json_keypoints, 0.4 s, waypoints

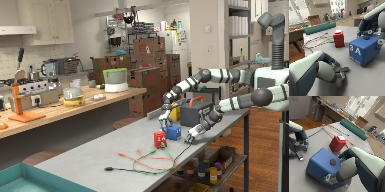R 677 -137 55, -13 29 -95, 84 54 5, 37, tips 13 0 105, 13 62 105, 5 38 54, -9 35 47. L 606 -41 13, 27 -56 -79, -91 -41 -2, 14, tips 12 -21 105, 13 -58 105, 5 -37 62, -8 -34 56. Base. Camera 1226 1292 573, -27 -94 -20, -95 29 -7
{"right": {"points": [692.0, -171.6, 169.3, 652.5, -152.5, 54.0, 700.8, -121.7, 56.8], "thumb": [13.3, -0.4, 104.7], "index": [12.5, 61.6, 104.9], "middle": [4.9, 37.7, 54.1], "ring": [-8.9, 34.8, 47.4]}, "left": {"points": [574.1, 25.9, 107.6, 590.8, -48.0, 13.0, 621.6, -34.0, 13.6], "thumb": [12.5, -20.9, 104.5], "index": [12.6, -57.9, 105.3], "middle": [5.4, -36.8, 62.3], "ring": [-8.2, -33.6, 55.5]}, "base": [0.0, 0.0, 0.000]}

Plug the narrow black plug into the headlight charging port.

{"right": {"points": [692.3, -174.5, 143.5, 652.2, -150.4, 31.0, 687.5, -129.2, 30.6], "thumb": [15.5, 45.0, 96.2], "index": [18.8, 25.3, 88.2], "middle": [5.1, 37.5, 53.4], "ring": [-8.7, 35.1, 47.1]}, "left": {"points": [589.3, 33.3, 103.8, 591.5, -45.4, 11.7, 624.8, -37.2, 11.8], "thumb": [12.3, -21.0, 104.5], "index": [12.4, -58.5, 105.3], "middle": [5.3, -36.5, 61.7], "ring": [-8.2, -33.6, 55.6]}, "base": [0.0, -0.1, 0.000]}
